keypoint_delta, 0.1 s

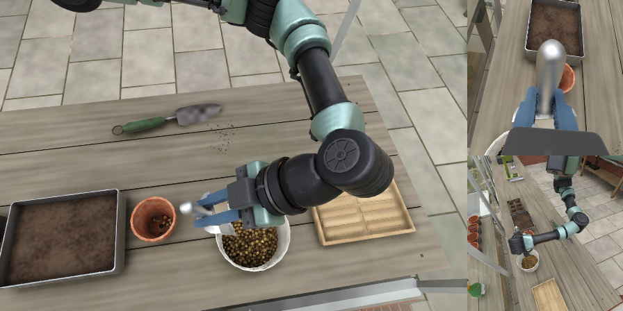R -42 422 104, -70 71 -3, -13 -8 99, 17. Camera 693, 2 90 44, 100 -2 0

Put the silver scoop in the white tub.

R533501491505508523510511490
